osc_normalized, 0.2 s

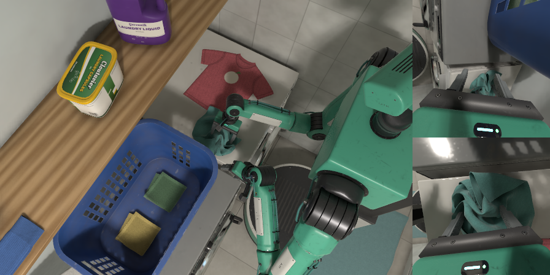R 503 15 33, 7 33 -94, 100 4 8, 85. L 386 168 115, 58 -1 -82, 82 -1 58, 63. Base. Camera 279 513 1403, 19 -31 -93, -87 -49 -2

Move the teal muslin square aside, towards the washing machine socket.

[0.001, 0.012, -0.026, 0.000, 0.000, 0.000, -0.55, 0.000, 0.000, 0.000, 0.000, 0.000, 0.000, -0.14, 0.000, 0.000, 0.000]
